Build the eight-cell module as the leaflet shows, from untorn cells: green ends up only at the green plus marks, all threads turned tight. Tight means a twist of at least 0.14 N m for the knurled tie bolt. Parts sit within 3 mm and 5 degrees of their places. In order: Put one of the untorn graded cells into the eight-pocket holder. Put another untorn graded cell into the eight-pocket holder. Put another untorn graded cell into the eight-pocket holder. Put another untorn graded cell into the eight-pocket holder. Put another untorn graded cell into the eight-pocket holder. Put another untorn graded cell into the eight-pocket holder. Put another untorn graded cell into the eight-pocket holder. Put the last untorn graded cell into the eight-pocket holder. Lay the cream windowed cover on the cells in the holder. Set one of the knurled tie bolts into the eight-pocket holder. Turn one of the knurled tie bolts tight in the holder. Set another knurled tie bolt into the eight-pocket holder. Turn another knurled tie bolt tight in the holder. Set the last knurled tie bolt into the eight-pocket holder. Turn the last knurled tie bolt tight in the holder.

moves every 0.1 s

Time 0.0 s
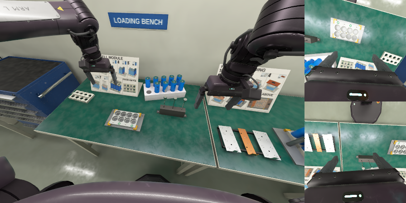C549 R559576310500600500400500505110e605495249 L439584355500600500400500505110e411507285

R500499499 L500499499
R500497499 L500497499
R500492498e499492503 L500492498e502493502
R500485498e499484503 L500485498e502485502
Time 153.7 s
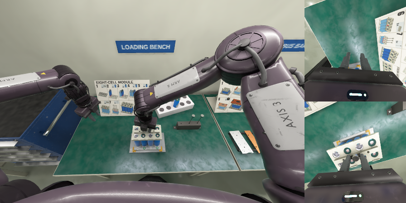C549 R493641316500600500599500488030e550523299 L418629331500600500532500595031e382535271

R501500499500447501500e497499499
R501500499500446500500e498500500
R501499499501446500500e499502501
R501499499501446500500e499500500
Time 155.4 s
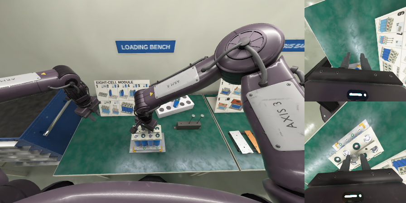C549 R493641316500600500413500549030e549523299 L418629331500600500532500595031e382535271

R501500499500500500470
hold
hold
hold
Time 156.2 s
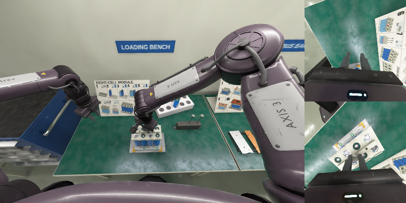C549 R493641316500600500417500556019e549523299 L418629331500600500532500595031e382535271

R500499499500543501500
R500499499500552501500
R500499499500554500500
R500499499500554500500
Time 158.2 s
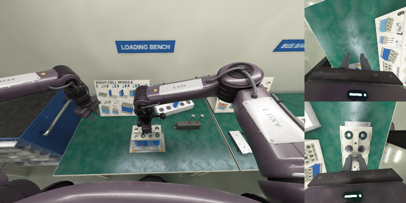C549 R493641316500600500504500400019e560543304 L418629331500600500532500595031e382535271

R500498499500554500500e498500500
R500498499500554500500e498501500
R500498499500554500500e498500500
R500498499500554500500e499503500
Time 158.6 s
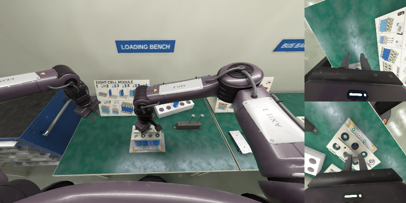C549 R493641316500600500429500429019e560543304 L418629331500600500532500595031e382535271

R500498499500550500500
R500498499500531500500
hold
hold
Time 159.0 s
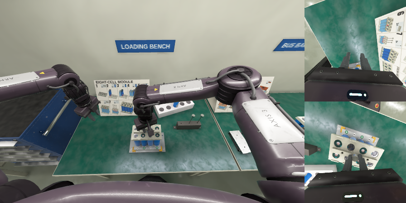C549 R493641316500600500408500460019e561546305 L418628331500600500532500595031e382535271

R500498499500500501500
hold
hold
R500498499500499500511
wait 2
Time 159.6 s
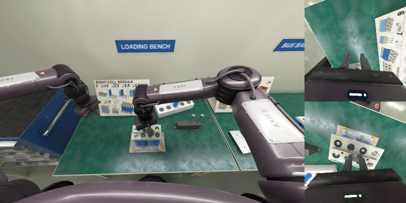C549 R493641316500600500408500461019e561546305 L418628331500600500532500595031e382535271

hold
hold
hold
R502499498500496501500
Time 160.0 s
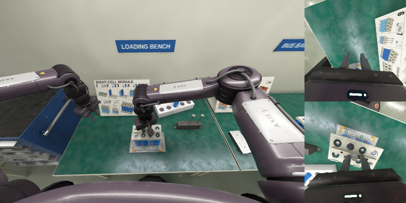C549 R493640316500600500408500460030e562546305 L418629331500600500532500595031e382535271

R502499499500477501500
R501500499500457500500e492485499
R500500498501448500500
R501499498501446500500
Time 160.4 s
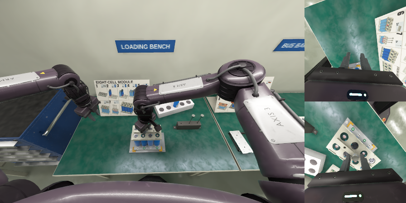C549 R493641316500600500442500418030e560541304 L418629331500600500532500595031e382535271

R501499499500446500500
R501499499500446500500e491485498
R502499499500446500500
R501499499500446500500e489483496
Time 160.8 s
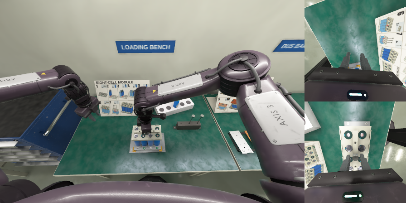C549 R493641316500600500521500402030e557535303 L418629331500600500532500595031e382535271

R501500498500447500500
R501499498501446500500
R501499499501446501500e488483494
R501499499500447500500
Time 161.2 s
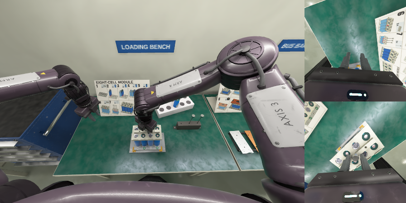C549 R493641316500600500586500449030e553527301 L418629331500600500532500595031e382535271

R501499499500447500500
R501499499500446500500e491492496
R501499499500446500500e497498499
R501499499500446501500e501502501
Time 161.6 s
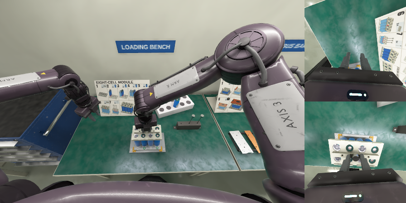C549 R493641316500600500596500528030e549523299 L418629331500600500532500595031e382535271

R501499499500446501500e500502501
R502500499500446500500e499503501
R501500499501446500500e498501500
R500499499501446500500e497499499
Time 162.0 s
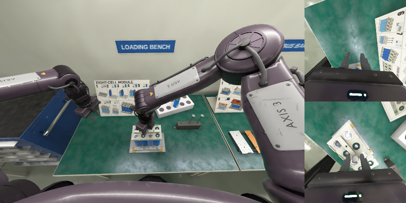C549 R493641316500600500544500590030e549523299 L418629331500600500532500595031e382535271

R501499498500446500500e499500500
R502499498500446500500e500503501
R502499499500446500500e499502501
R501499499500446500500e498502501
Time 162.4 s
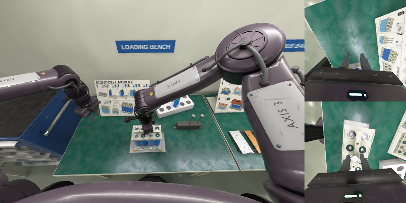C549 R494641316500600500464500593030e550523299 L418629331500600500532500595031e382535271

R501500499500447500500e499503501
R501500499500450500500
R501499499500469500500
R500498498500489500500
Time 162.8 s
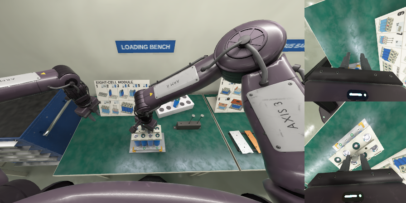C549 R493641316500600500414500551030e548521298 L418629331500600500532500595031e382535271

R501499498
hold
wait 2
R501500499500500500470
hold
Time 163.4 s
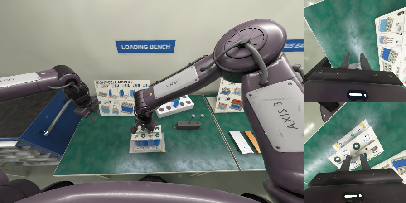C549 R493641316500600500413500549030e548521298 L418629331500600500532500595031e382535271

hold
hold
hold
hold
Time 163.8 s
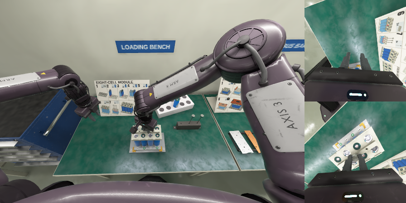C549 R493641316500600500413500549019e548521298 L418629331500600500532500595031e382535271

R500499499501513501500
R500499499501535501500
R500499499500549500500
R500499499500553501500
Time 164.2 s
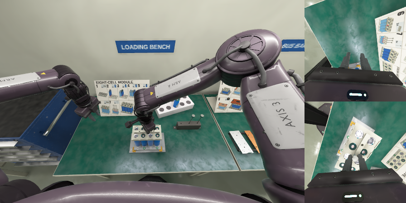C549 R493641316500600500451500587019e551525300 L418629331500600500532500595031e382535271

R500499499500554501500
R500499499500554500500
R500499499500554500500
R500499499500554501500
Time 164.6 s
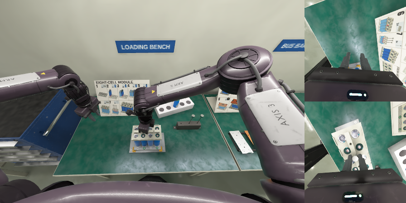C549 R493641316500600500531500595019e556533303 L418629331500600500532500595031e382535271

R500499499500554501500
R500499499500554501500
R500499499500554500500
R500499499500554500500
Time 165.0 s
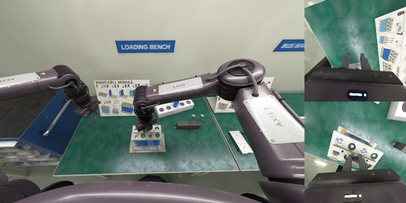C549 R493641316500600500591500541019e560541304 L418629331500600500532500595031e382535271

R500499499500554500500e502508501
R500499499500553500500e498500500
R500499499500553500500e498500500
R500498499500554500500e499502500
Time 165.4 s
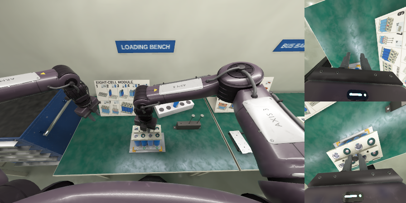C549 R493641316500600500592500462019e560543305 L418629331500600500532500595031e382535271

R500498499500554500500e498501500
R500498499500554500500e498500500
R500498499500554500500e497498500
R500498499500554500500e497500500
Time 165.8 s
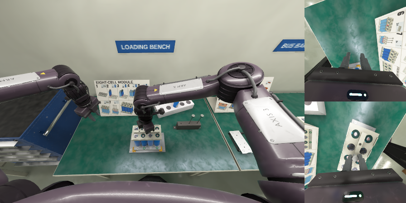C549 R493641316500600500534500406019e561543304 L418629331500600500532500595031e382535271

R500498499500554500500e498499500
R500498499500554500500e498501500
R500498499500553500500e498500500
R500498499500554500500e498500500
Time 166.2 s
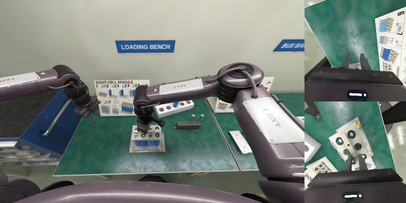C549 R493641316500600500455500411019e561543304 L418629331500600500532500595031e382535271

R500498499500554500500e497499500
R500498499500554500500e498501500
R500498499500541500500
R500498499500519500500
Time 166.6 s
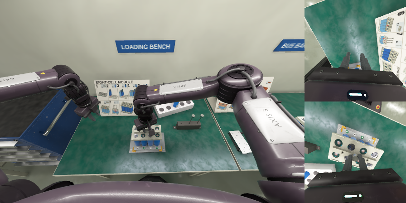C549 R493641316500600500409500459019e561544304 L418629331500600500532500595031e382535271

R500498499500505500500
hold
hold
R500498499500499500511
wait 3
